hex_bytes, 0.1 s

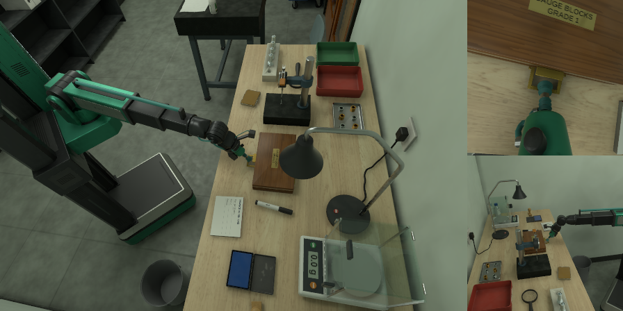R -25 851 556, 55 83 -10, 23 -27 -93, 40. Camera 867, -9 82 56, 99 10 0

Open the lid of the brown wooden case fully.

81C811816800800800000
